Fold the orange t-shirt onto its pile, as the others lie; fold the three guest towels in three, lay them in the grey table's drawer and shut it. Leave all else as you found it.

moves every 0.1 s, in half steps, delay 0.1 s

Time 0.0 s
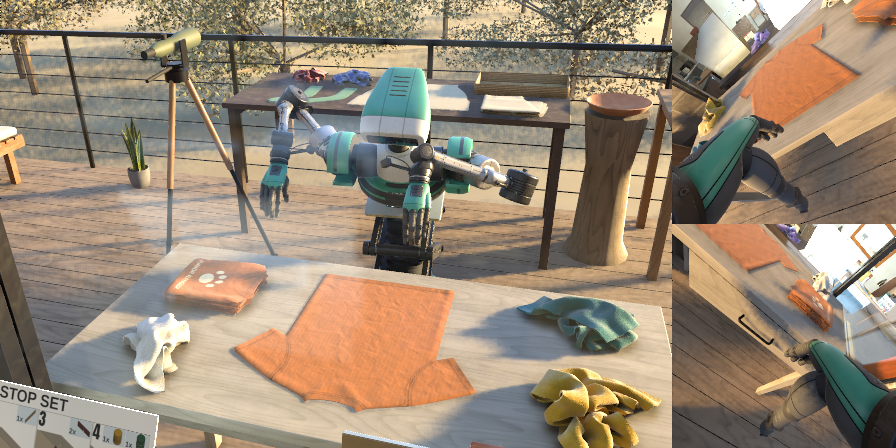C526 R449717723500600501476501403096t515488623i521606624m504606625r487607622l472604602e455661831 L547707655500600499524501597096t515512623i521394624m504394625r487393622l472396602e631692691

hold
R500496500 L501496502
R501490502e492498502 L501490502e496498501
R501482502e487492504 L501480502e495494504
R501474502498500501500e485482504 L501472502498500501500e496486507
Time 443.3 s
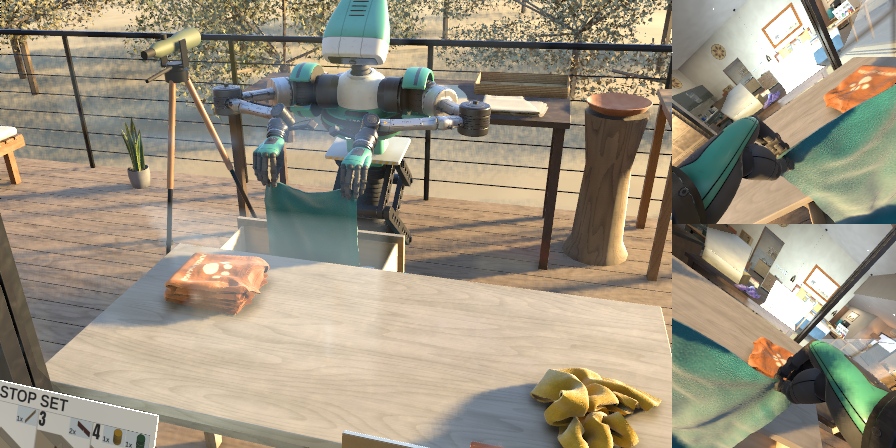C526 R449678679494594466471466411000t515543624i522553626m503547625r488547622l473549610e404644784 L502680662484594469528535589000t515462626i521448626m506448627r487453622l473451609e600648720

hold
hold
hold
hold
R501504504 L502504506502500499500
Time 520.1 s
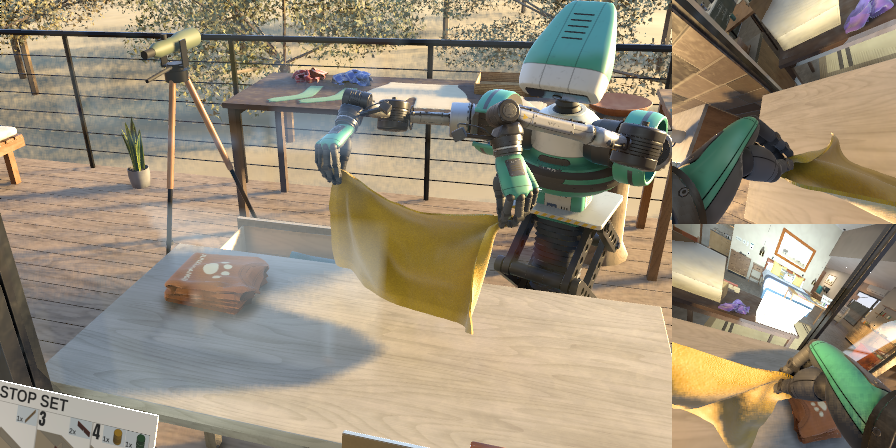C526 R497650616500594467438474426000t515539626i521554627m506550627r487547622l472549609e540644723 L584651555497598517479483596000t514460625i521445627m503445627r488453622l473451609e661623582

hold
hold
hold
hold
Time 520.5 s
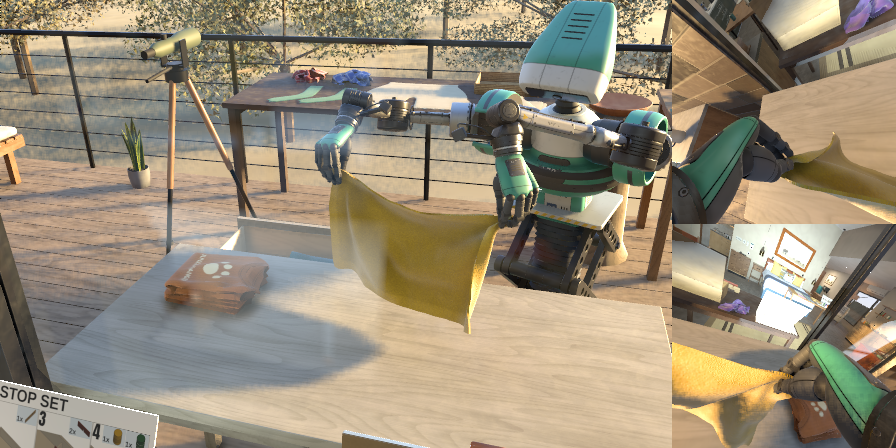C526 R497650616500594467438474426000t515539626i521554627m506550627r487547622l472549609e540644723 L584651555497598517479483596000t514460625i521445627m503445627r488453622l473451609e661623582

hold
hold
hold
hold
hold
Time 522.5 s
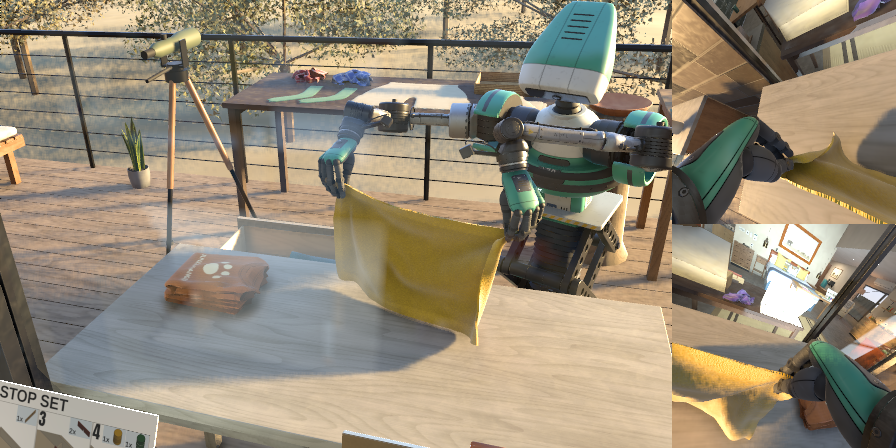C526 R500662619503596471438479424000t515539626i521554627m506550627r487547622l472549609e540647728 L589662559495599517475483595000t514460625i521445627m503445627r488453622l473451609e670623578

R523532525506500495500 L528530528500496500500e526488494
R522532523506500495500 L528530528
R521532522506500495500 L527530530503498500500
R519534520506500495500 L527534527
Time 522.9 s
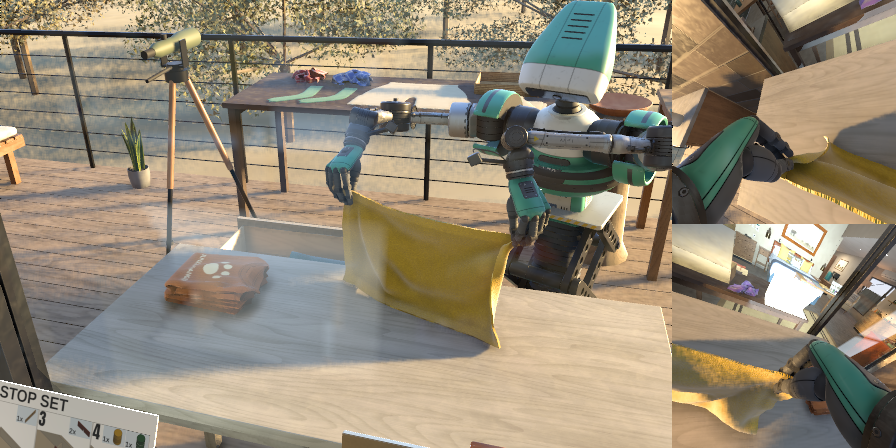C526 R505670625507597476437485424000t515539626i521554627m506550627r487547622l472549609e542648735 L596669566495599516472483595000t514460625i521445627m503445627r488453622l473451609e677623575

R518534519505498496500 L526532525502498499500
R518536519505498496500 L526532525
R516534520505500496500 L524532527
R519534520 L524532527503498500500
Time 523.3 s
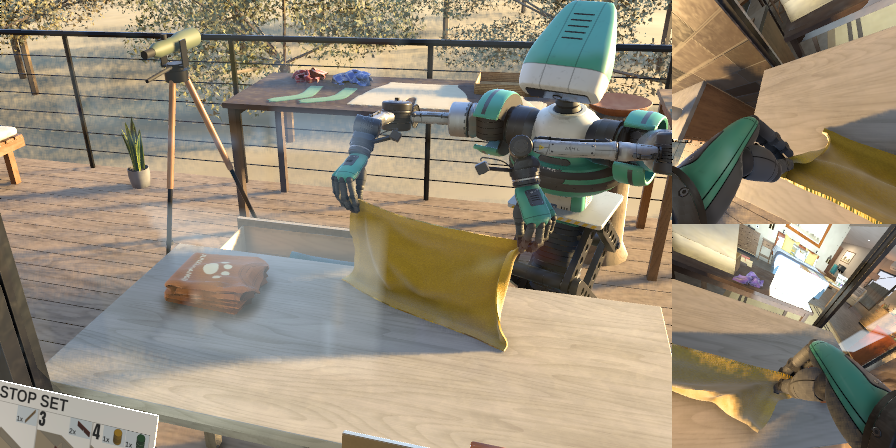C526 R509677629510597479437490423000t515539626i521554627m506550627r487547622l472549609e544649739 L601677572495598517471482594000t514460625i521445627m503445627r488453622l473451609e681626573

R518536519503500497500 L524534527
R517536517505500496500 L524534527e515506496
R517536517505500496500 L524534527
R517536517505500496500 L523532525503498500500
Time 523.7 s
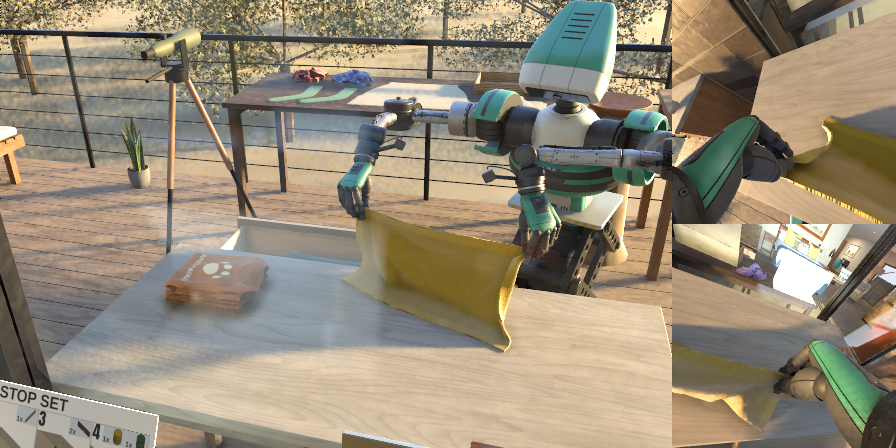C526 R513685633512598482437493423000t515539626i521554627m506550627r487547622l472549609e546649743 L606684577494598518470481594000t514460625i521445627m503445627r488453622l473451609e685628572

R517536517505500496500 L522532523
R514534514503500497500 L521530522
R513530513503500497500 L518526522
R510526512503500497500 L515522519
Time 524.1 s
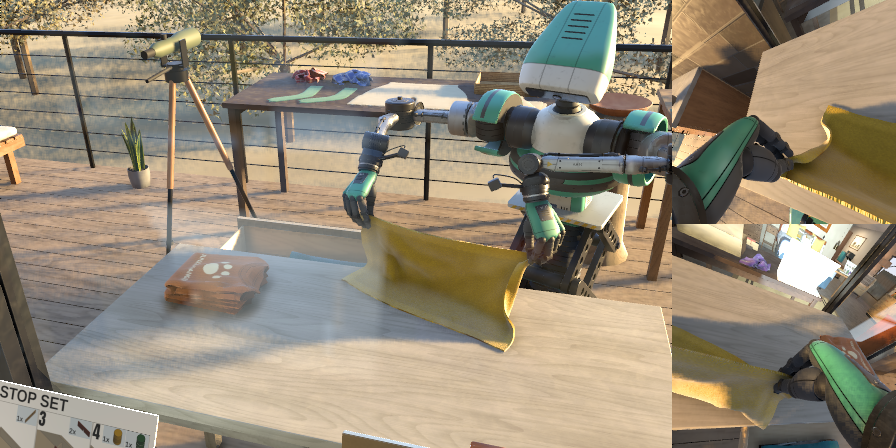C526 R516693637514598485436497423000t515539626i521554627m506550627r487547622l472549609e547650746 L611691582494598519470480593000t514460625i521445627m503445627r488453622l473451609e687631571

R509524511503500497500 L513520515503498500500
R506520508 L513518513
R507516505502500499500 L510516510
R507512505 L506512508
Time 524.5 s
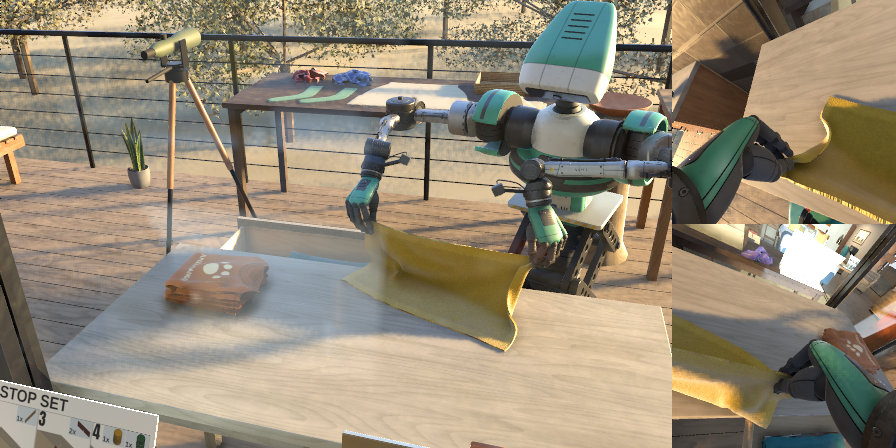C526 R518698639515598486436499423000t515539626i521554627m506550627r487547622l472549609e548650747 L614695586493598520469479593000t514460625i521445627m503445627r488453622l473451609e688632570

R504508505502500499500 L505508506
R501504502 L504504505
hold
R500500500
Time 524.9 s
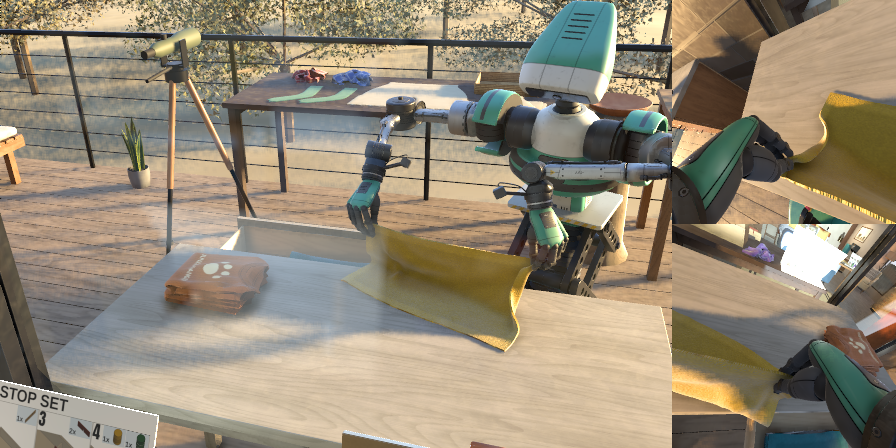C526 R519700639516598487436500423000t515539626i521554627m506550627r487547622l472549609e548650747 L614697587493598520469479593000t514460625i521445627m503445627r488453622l473451609e688633570

hold
hold
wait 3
R499504498500498500500
R498512494
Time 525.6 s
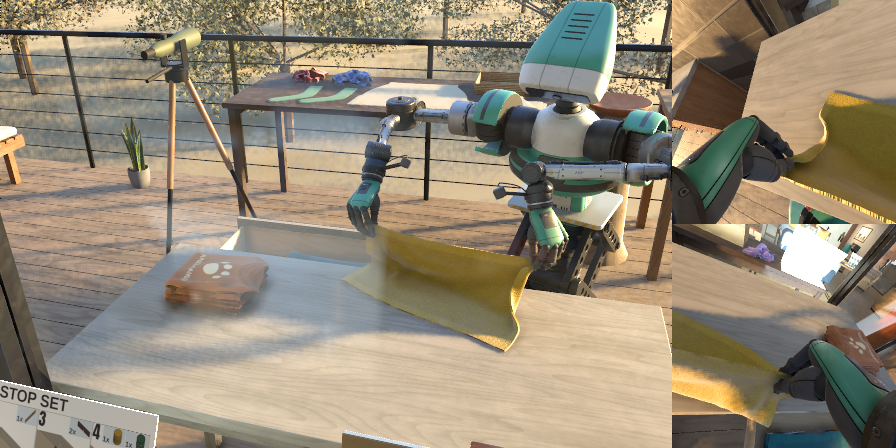C526 R519700639516598487436500423000t515539626i521554627m506550627r487547622l472549609e548650747 L614697587493598520469479593000t514460625i521445627m503445627r488453622l473451609e688633570

R495524488500496500500
R495532484501494502500
R493538482501494502500
R493540482500494503500
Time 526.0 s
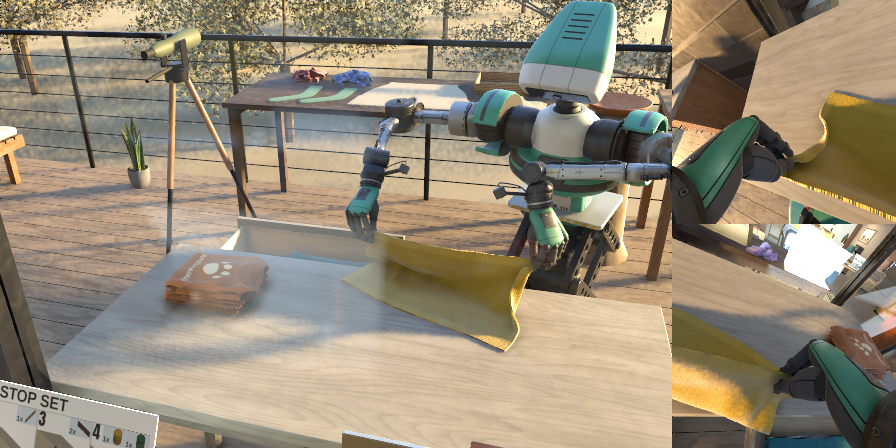C526 R518705637516598488439500421000t515539626i521554627m506550627r487547622l472549609e546652744 L614697587493598520469479593000t514460625i521445627m503445627r488453622l473451609e688633570

R493542482500494503500
R492540481501494502500e490506475
R492536484501494502500
R493530485500494503500
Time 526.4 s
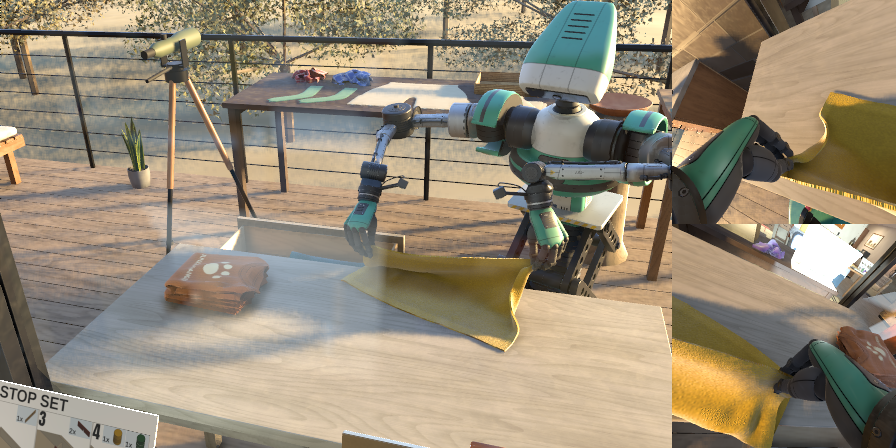C526 R516713633515598489442500418000t515539626i521554627m506550627r487547622l472549609e544654740 L614697587493598520469479593000t514460625i521445627m503445627r488453622l473451609e688633570

R497524490
R496516493501498502500
hold
hold
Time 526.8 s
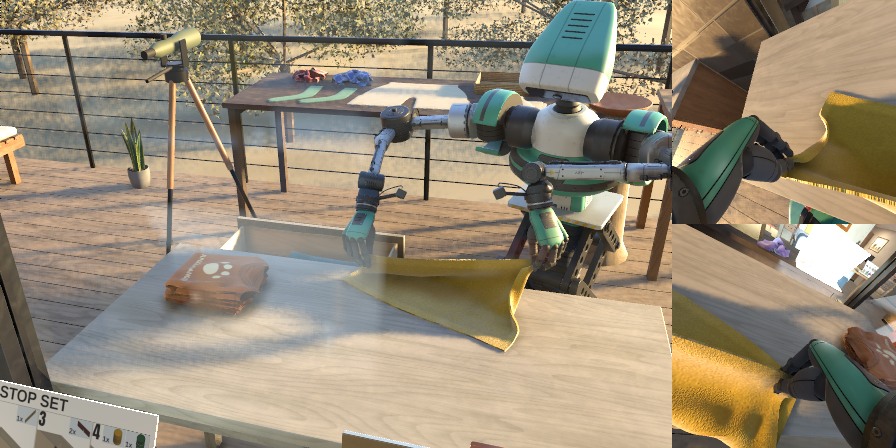C526 R515719631515598490445500416000t515539626i521554627m506550627r487547622l472549609e543655736 L614697587494598520469479593000t514460625i521445627m503445627r488453622l473451609e688633570

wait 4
R500498500
hold
hold
R499492498500498500500t505543478i497476489m499488493r500502500l500502501
R500484497501496502500t502521491i499494497m499501497r500511501l498509502
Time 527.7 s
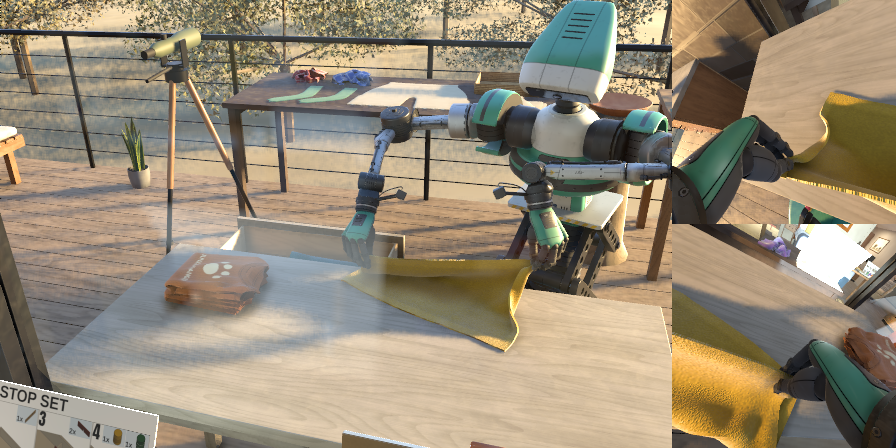C526 R515719631514598490445500416000t515539626i521554627m506550627r487547622l472549609e543655736 L614697587493598520469479593000t514460625i521445627m503445627r488453622l473451609e688633570

R502478496503494503500t500494498i499510500m499514499r499522502l499517501
R503478495503492503500t500484499i499515500m501517500r500520500l500518500
R504478492503490503500t500480498i499519499m500515499r501513499
R504478489501490504500t500486499i500510498m500509499r501505498l501507499
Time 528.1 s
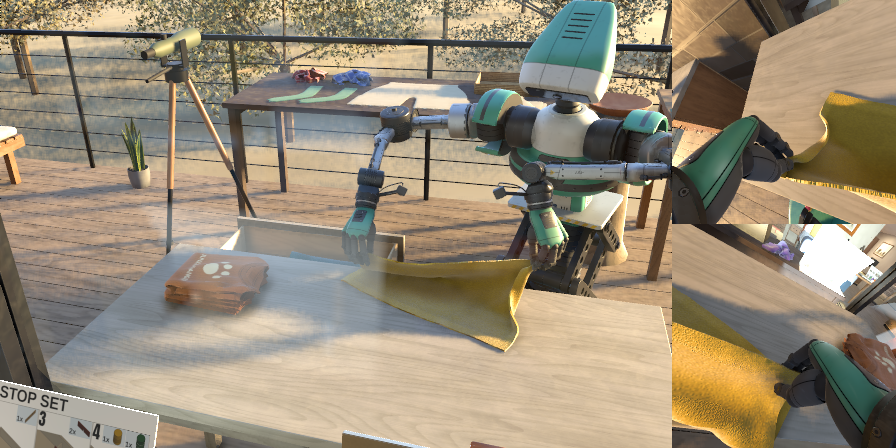C526 R515714630513599492449500414019t515531625i521565627m504565626r487568623l471567610e543655735 L614697587494598520469479593000t514460625i521445627m503445627r488453622l473451609e688633570

R507478484500488503500t500495500i500502499l501504499
R514478479501486502500
R520480474501484502500
R527480467501484502500t500501500m500499501
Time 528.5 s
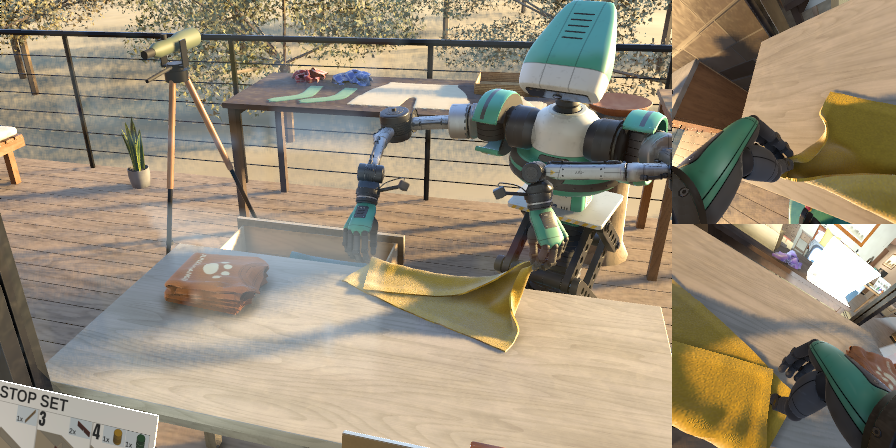C526 R517710627512599494456500410034t515522624i521571625m504571625r488571621l472572609e542655733 L614697587494598520469479593000t514460625i521445627m503445627r488453622l473451609e688633570

R537480460500482503500
R543478455501480504500
R552482450503478503500
R554486446503476503500e491498451
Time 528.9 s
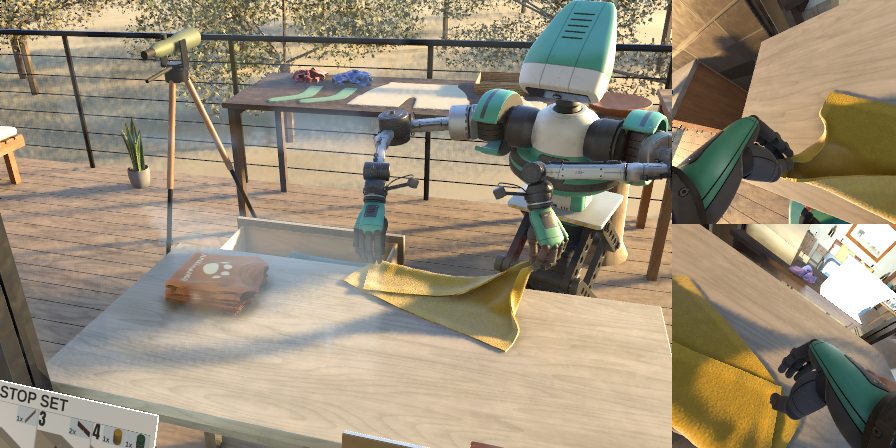C526 R525706617510599497471500404032t515523624i521571626m504570626r488571621l472573609e540656724 L614697587494598520469479593000t514460625i521445627m503445627r488453622l473451609e688633570

R555492444500476503500e492498449
R554496443500476503500
R557498443503476503500
R560500441503476503500
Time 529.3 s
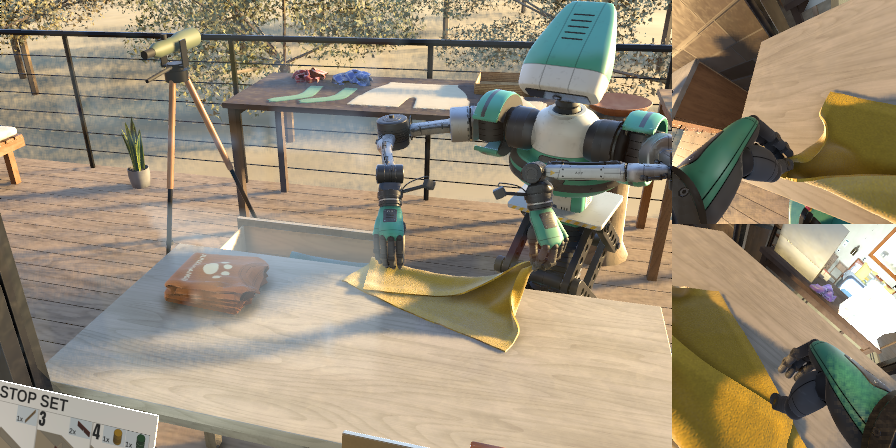C526 R537705605508600499489500401032t515523624i521571626m504570626r488571621l472573609e539656712 L614697587494598520469479593000t514460625i521445627m503445627r488453622l473451609e688633570

R561504439503476503500
R561506439500476503500
R561506439500476503500e511502431
R561506439503476503500
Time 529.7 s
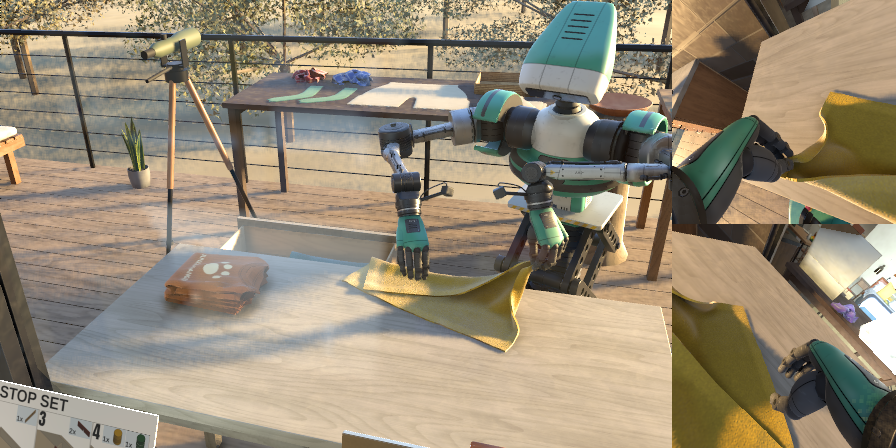C526 R550705592506600502507501400032t515523624i521571626m504570626r488571621l472573609e540658697 L614697587494598520469479593000t514460625i521445627m503445627r488453622l473451609e688633570

R561508439503476503500
R563512441503476503500
R563512441501476504500
R562512444500478503500
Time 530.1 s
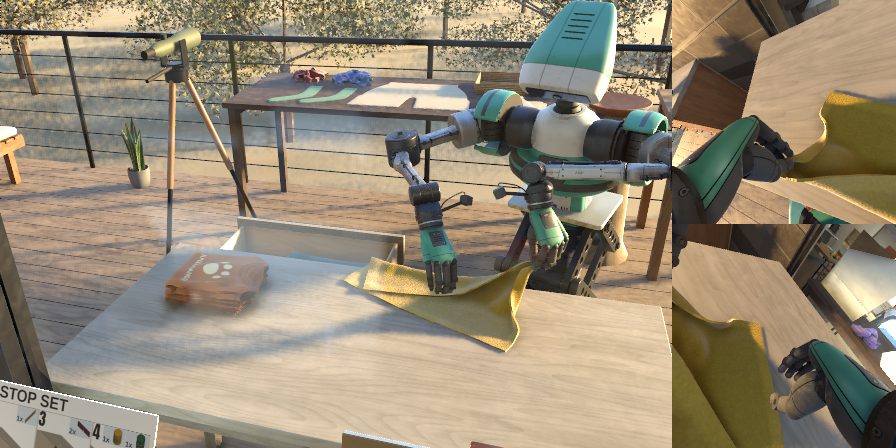C526 R561707581504600505523504403032t515523624i521571626m504570626r488571621l472573609e544658685 L614697587494598520469479593000t514460625i521445627m503445627r488453622l473451609e688633570

R561514445501480502500e536502434
R558514448501480502500
R553518451500482503500
R550524457500486503500
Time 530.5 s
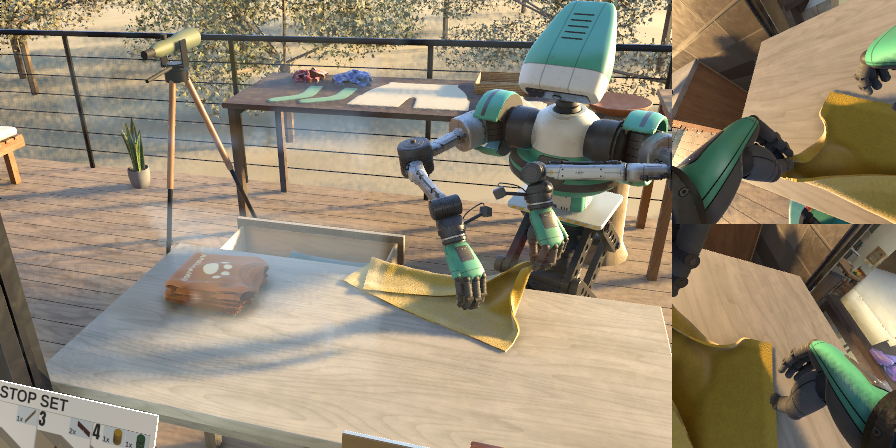C526 R576711568501600507540506408032t515523624i521571626m504570626r488571621l472573609e555660667 L614697587494598520469479593000t514460625i521445627m503445627r488453622l473451609e688633570

R545524460500488503500
R541524464500488503500
R534522469500490503500
R531520475500492503500
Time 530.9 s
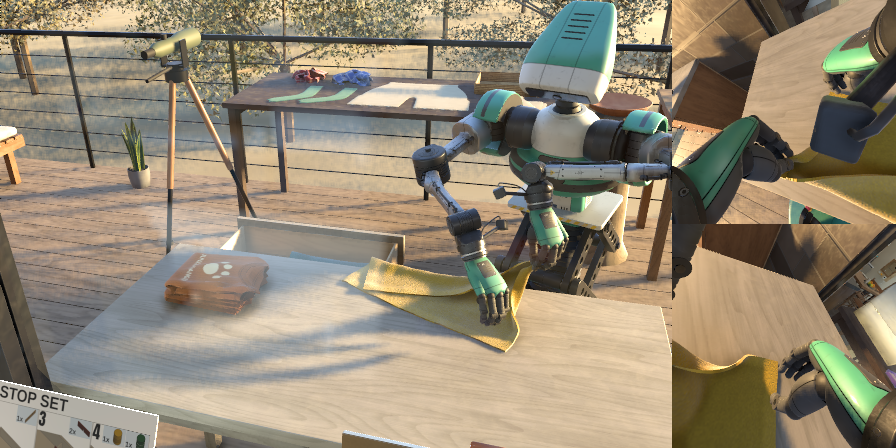C526 R585716559499600507548507413032t515523624i521571626m504570626r488571621l472573609e564662658 L614697587494598520469479593000t514460625i521445627m503445627r488453622l473451609e688633570

R526518478500492500500
R522516482500494500500
R517512486498496501500
R512508490498496501500
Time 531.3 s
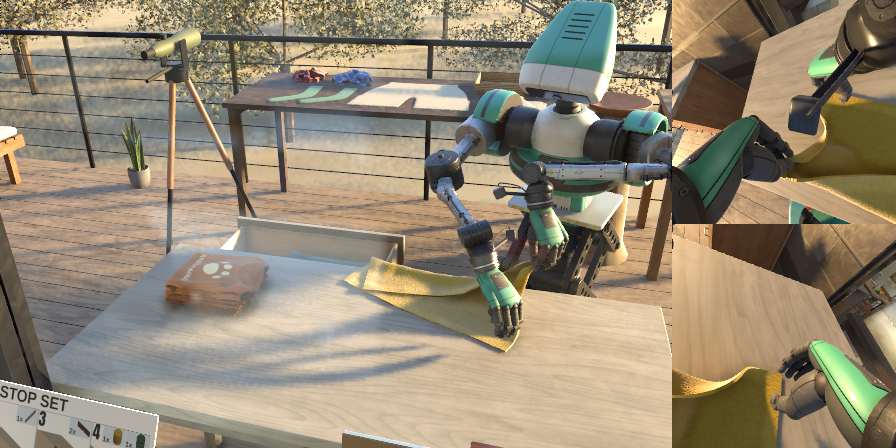C526 R590720555498600507552508415032t515523624i521571626m504570626r488571621l472573609e570664653 L614697587494598520469479593000t514460625i521445627m503445627r488453622l473451609e688633570

R506504495
hold
hold
hold
R501502502
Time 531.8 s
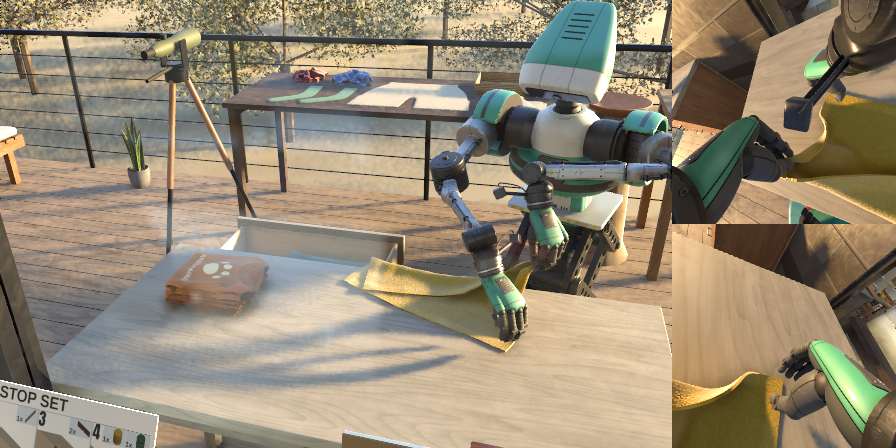C526 R591721554497600507554507416032t515523624i521571626m504570626r488571621l472573609e571664652 L614697587494598520469479593000t514460625i521445627m503445627r488453622l473451609e688633570

R503502500
R507504499
R509506498
R507510499
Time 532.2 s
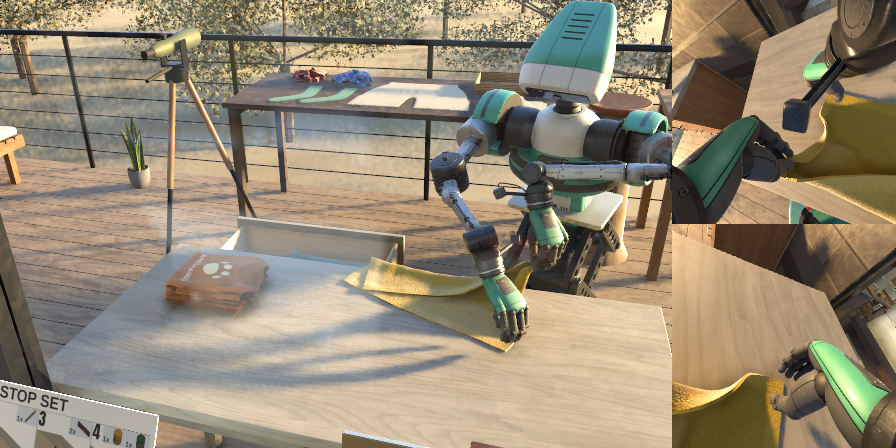C526 R593722554497600507553507416032t515523624i521571626m504570626r488571621l472573609e572665652 L614697587494598520469479593000t514460625i521445627m503445627r488453622l473451609e688633570

R507510499
R507508499503500500500
R506508501
R503510500
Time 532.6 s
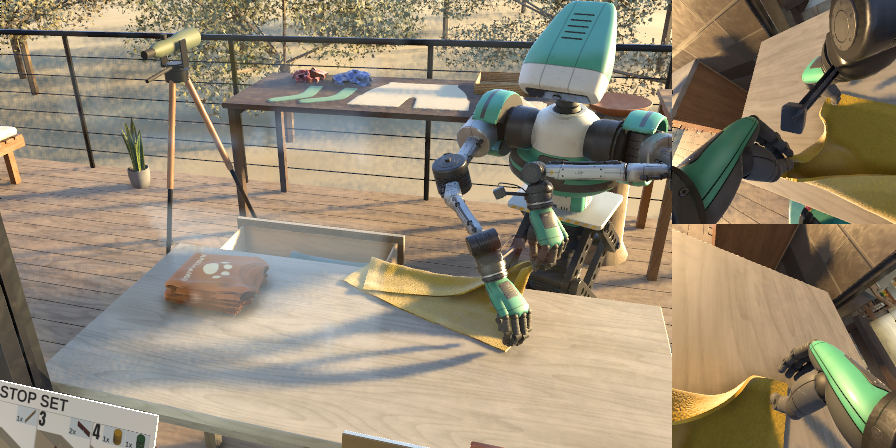C526 R594724554497600508553508416032t515523624i521571626m504570626r488571621l472573609e573665652 L614697587494598520469479593000t514460625i521445627m503445627r488453622l473451609e688633570

R500512500
R500510500
R500510500
R501510502
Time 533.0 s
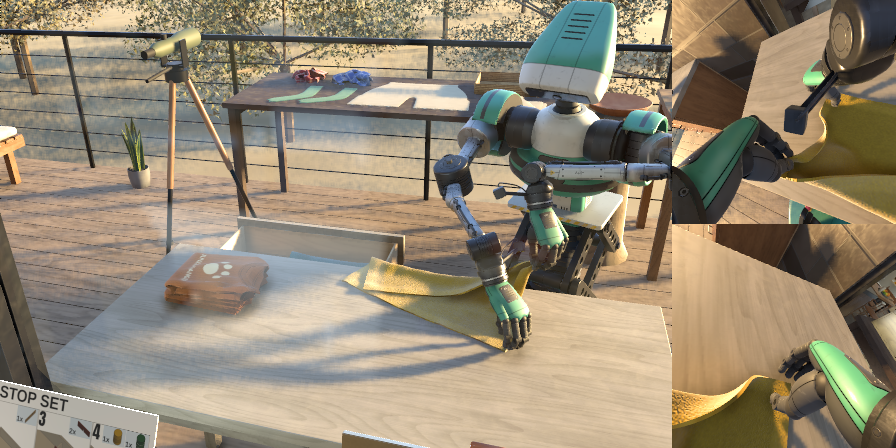C526 R594726554497600508553508416032t515523624i521571626m504570626r488571621l472573609e574666651 L614697587494598520469479593000t514460625i521445627m503445627r488453622l473451609e688633570

R501510502
R500510500
R500510500
R502508499
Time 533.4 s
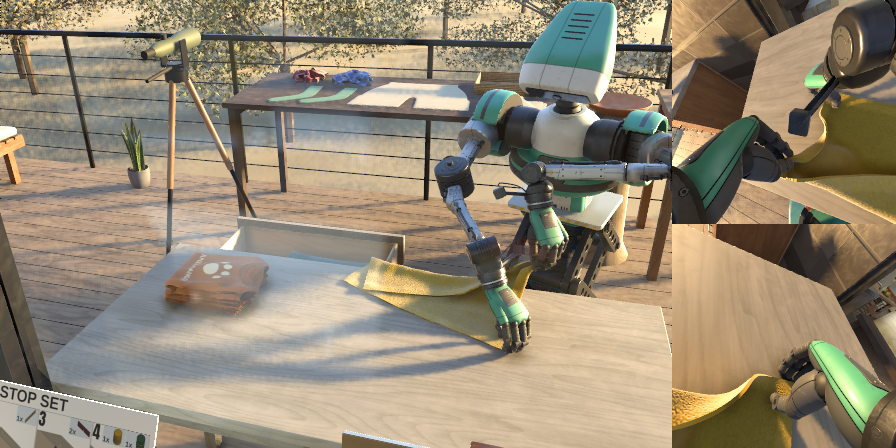C526 R594729554497600508553508416031t515523624i521570625m504569626r488571621l472573609e575667651 L614697587494598520469479593000t514460625i521445627m503445627r488453622l473451609e688633570

R500500500m500501500
hold
hold
hold
